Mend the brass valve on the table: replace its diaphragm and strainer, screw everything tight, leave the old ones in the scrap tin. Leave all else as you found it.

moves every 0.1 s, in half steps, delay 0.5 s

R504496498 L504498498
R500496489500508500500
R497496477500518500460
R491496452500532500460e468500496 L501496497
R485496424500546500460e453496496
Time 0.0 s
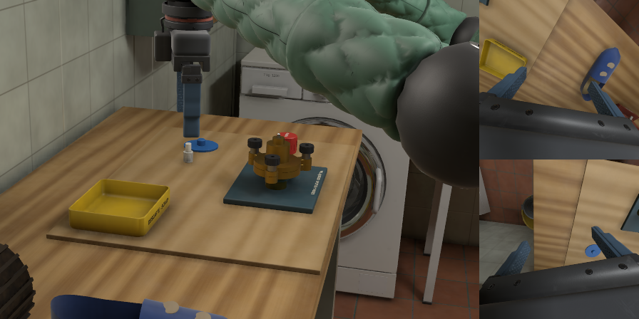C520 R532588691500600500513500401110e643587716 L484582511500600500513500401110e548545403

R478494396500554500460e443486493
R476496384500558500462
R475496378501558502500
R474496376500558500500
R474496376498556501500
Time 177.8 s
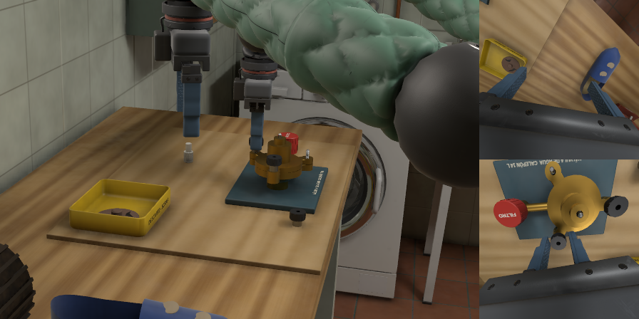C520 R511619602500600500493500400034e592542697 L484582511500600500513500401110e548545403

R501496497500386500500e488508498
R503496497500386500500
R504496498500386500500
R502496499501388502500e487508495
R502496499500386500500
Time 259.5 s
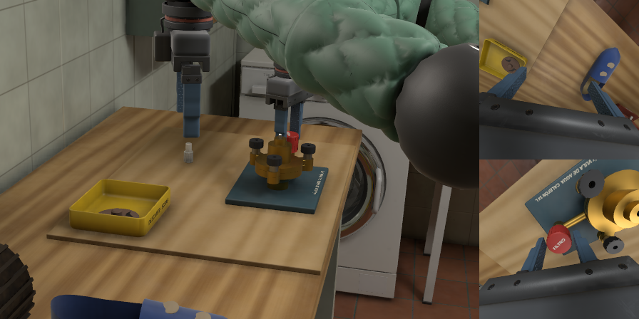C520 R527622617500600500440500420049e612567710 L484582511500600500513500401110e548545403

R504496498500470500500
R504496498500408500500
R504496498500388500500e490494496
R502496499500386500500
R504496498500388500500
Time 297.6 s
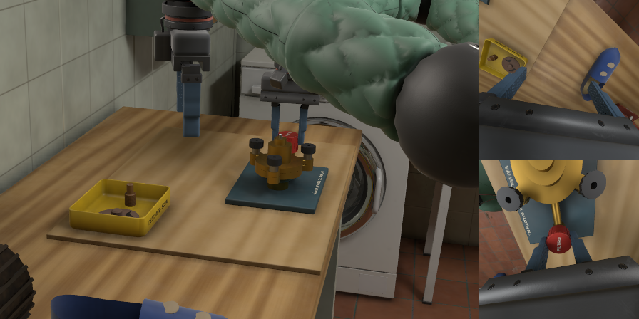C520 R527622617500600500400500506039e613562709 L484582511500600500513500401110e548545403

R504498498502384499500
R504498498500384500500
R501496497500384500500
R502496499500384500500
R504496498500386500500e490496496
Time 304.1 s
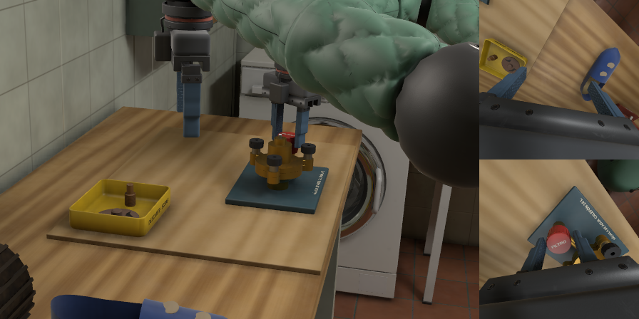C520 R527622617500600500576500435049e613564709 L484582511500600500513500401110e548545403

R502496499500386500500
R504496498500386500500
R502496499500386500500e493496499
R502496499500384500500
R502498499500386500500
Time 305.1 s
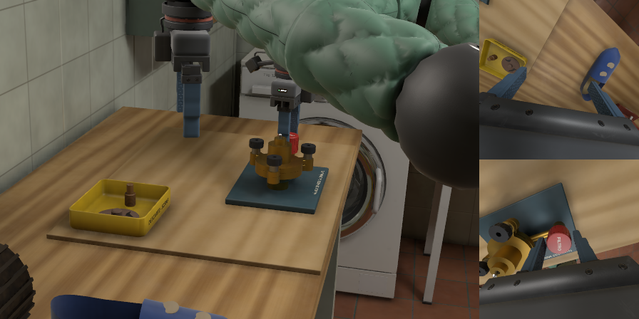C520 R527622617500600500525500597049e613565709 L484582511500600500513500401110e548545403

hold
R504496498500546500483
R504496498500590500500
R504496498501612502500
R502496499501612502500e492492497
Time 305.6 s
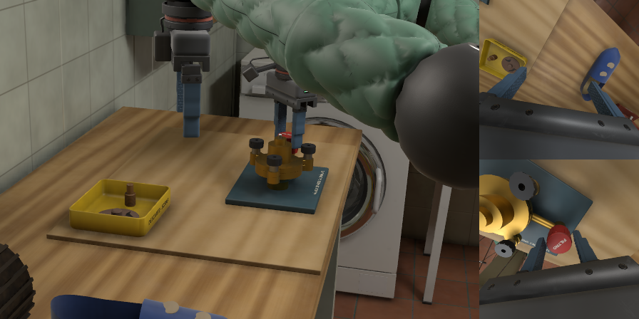C520 R527622617500600500451500587049e612565709 L484582511500600500513500401110e548545403

R502496499500614500500
R502496499500616500500
R502496499501614502500e492492497
R502496499501616502490
R502496499500616500500
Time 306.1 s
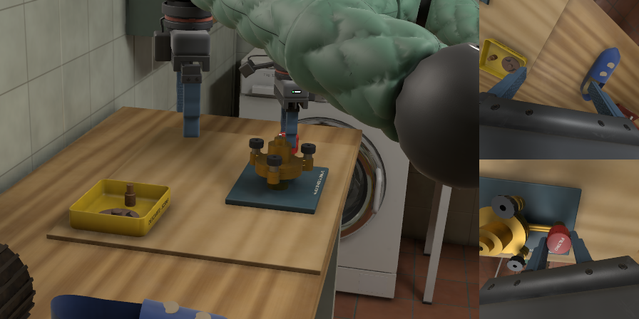C520 R527622617500600500499500600039e613565709 L484582511500600500513500401110e548545403

R502496499500614500500
R502496499500616500500e490492496
R502496499500614500500
R504496498500614500500
R504496498500614500500
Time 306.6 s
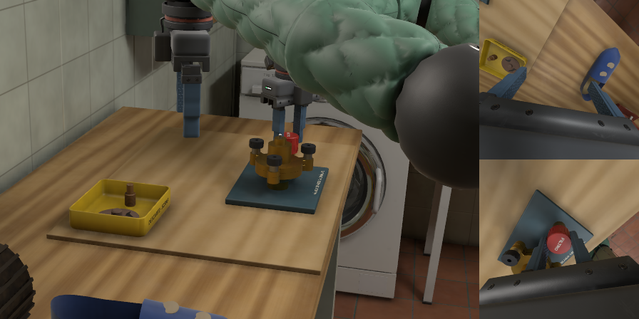C520 R527622617500600500585500553039e613565710 L484582511500600500513500401110e548545404

R504496498500614500500
R504496498500616500500e489492494
R504496498500616500500
R504496498500616500500
R504496498500616500500
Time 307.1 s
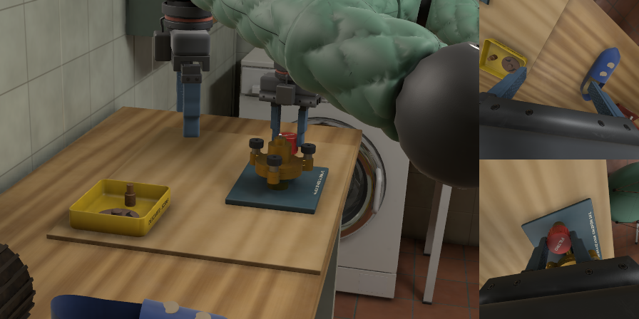C520 R527622617500600500589500455039e613564709 L484582511500600500513500401110e548545403

R504496498500614500500e489488494
R504496498500614500500
R504496498500616500500
R504496498500614500500
R504496498500612500500e489490494
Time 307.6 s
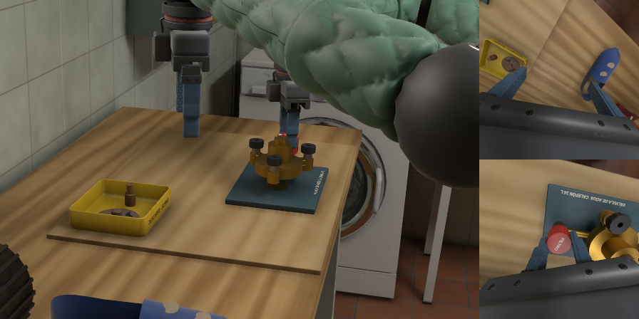C520 R527622617500600500509500400039e613564709 L484582511500600500513500401110e548545403

R504496498500612500500
R504496498500614500510
R504496498500560500500
R504496498500470500500
R502496499500408500500e490494496
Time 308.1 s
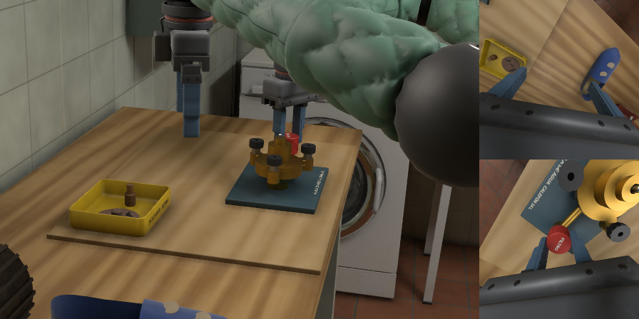C520 R527623617500600500420500441039e613562709 L484582511500600500513500401110e548545403

R502496499500388500500
R502498499500384500500
R504496498500384500500e489490494
R504496498500384500500
R504496498500386500500e490496496
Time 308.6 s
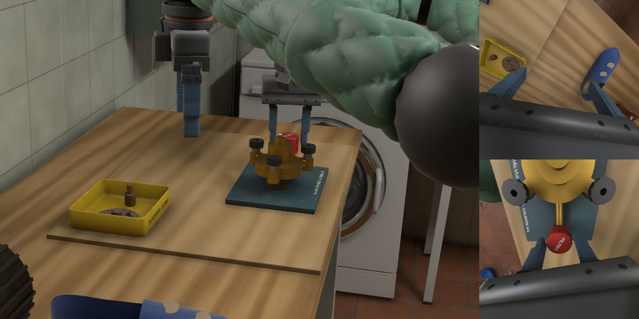C520 R527623617500600500400500493049e613562709 L484582511500600500513500401110e548545403

R502496499500386500500
R502498499500386500500
R501496497501384502500
R503496497501386502500e490494496
R504496498502388499500
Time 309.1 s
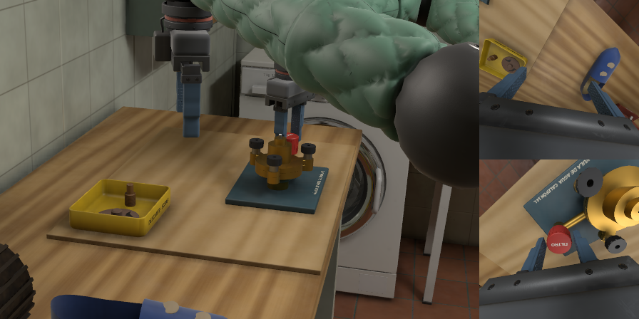C520 R527623617500600500453500412049e613563709 L484582511500600500513500401110e548545403

R502498499502386499500
R502496499500384500500e490494496
R504496498500386500500
R504496498500386500500
R502496499500384500500
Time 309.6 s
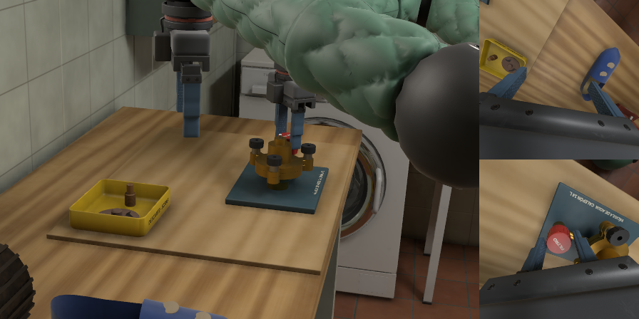C520 R527622617499600500550500414049e613564709 L484582511500600500513500401110e548545403

R502496499500386500500e490498496
R502496499500416500500
R504498498500464500500
hold
hold
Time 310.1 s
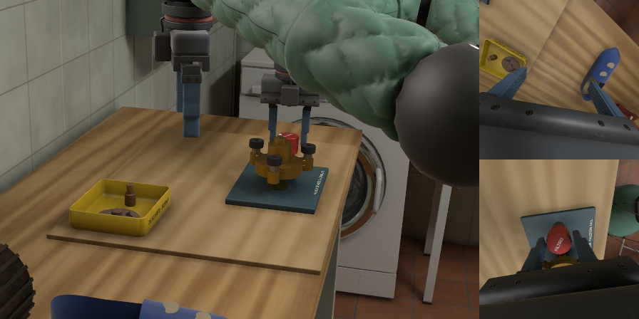C520 R527623617500600500600500497049e613564709 L484582511500600500513500401110e548545403

R501496497501538502460
R501496497501574502460
R502496499500592500460
R502496499500594500490
R502496499500596500490e493494499
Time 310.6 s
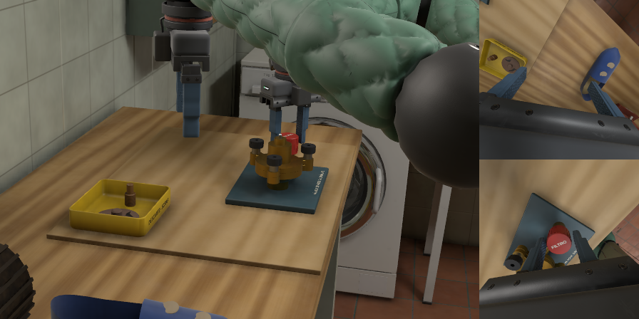C520 R527623617500600500585500552049e613565710 L484582511500600500513500401110e548545403

R502496499500596500490
R502496499500596500500
R501496497500594500500
R501496497500580500500
R501496497500566500500
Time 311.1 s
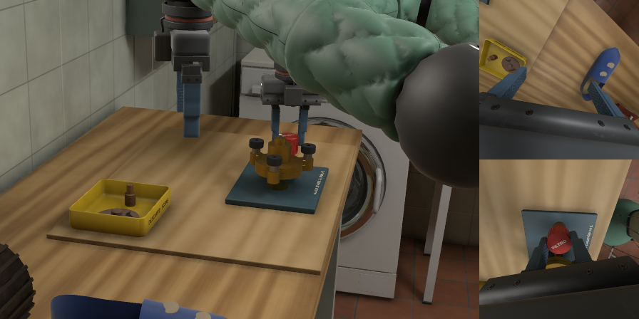C520 R527623617500600500600500497039e613564709 L484582511500600500513500401110e548545403

R502496499500556500500
R502496499500554500500e493498499
R502496499500554500500
R502496499500554500500
R501496497501556502500
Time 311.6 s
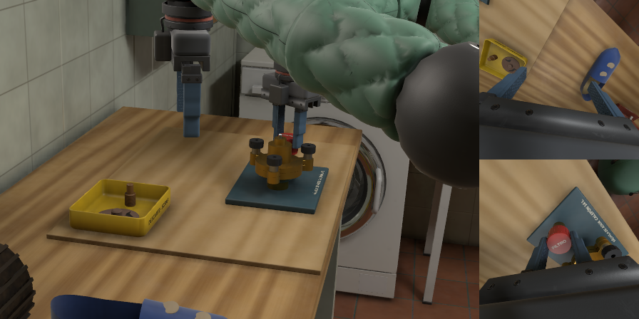C520 R527623617500600500567500425039e613563709 L484582511500600500513500401110e548545404

R501496497501554502500
R501496497500554500500
R502496499500556500500
R502496499501554502500
R502496499501554502500e492496497
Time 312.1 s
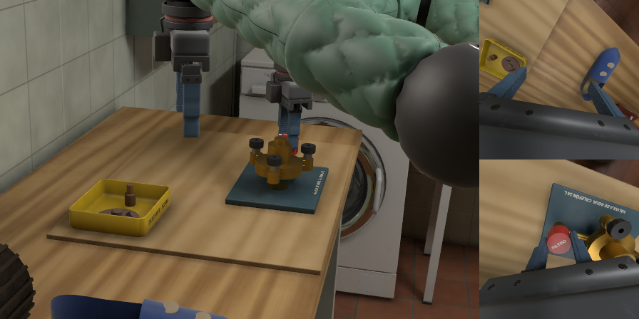C520 R527623617500600500528500404039e613564709 L484582511500600500513500401110e548545403

R502496499501556502500
R502496499500556500500
R501496497500544500500
R504496498500482500500
hold
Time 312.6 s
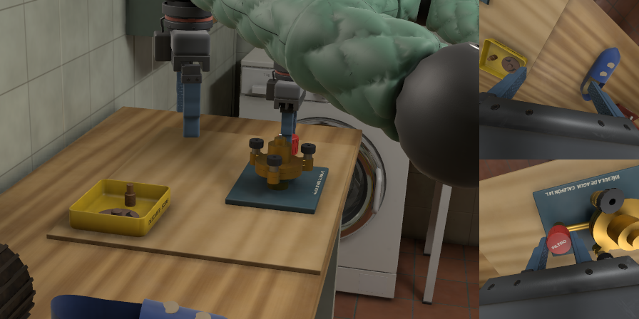C520 R527623617500600500475500403039e613563709 L484582511500600500513500401110e548545403

hold
hold
hold
R504496498500498500517
hold
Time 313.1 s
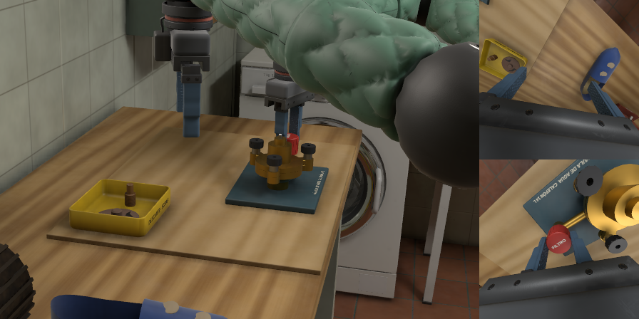C520 R527623617500600500448500414039e613563709 L484582511500600500513500401110e548545403

hold
R504494498
R504478498
R502458495501500502524
R499432481
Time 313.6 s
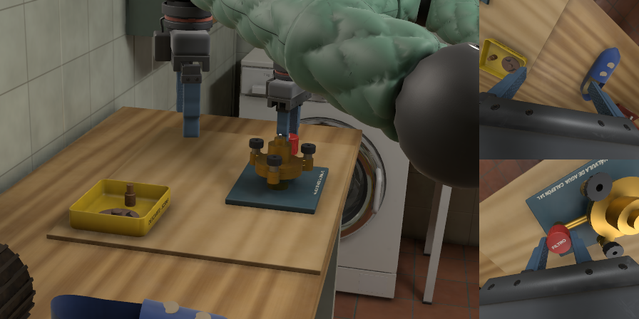C520 R527623617500600500456500410045e613563709 L484582511500600500513500401110e548545403

R496410465e468430476
R493400447e458408466
R493402438e454400458
R493400453e468414464
R499404477e486442476
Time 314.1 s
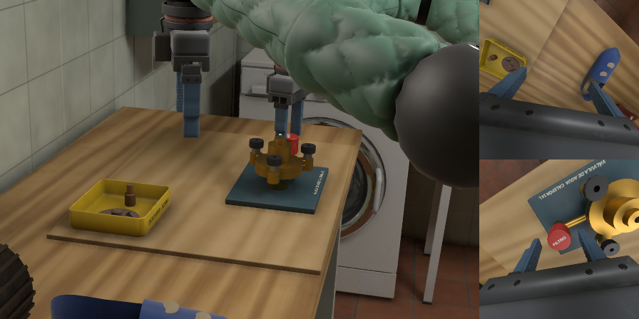C520 R527619617500600500456500410077e613562709 L484582511500600500513500401110e548545403

R504422494e494468485
R504440498
R502470499
R501488497
hold
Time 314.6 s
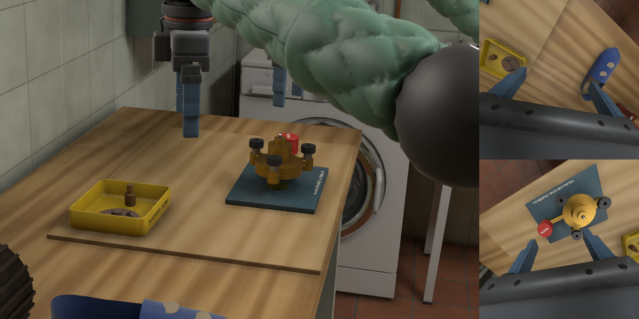C520 R525595605499600501456501410080e606541702 L484582511500600500513500401110e548545403

hold
R504496498
hold
hold
hold
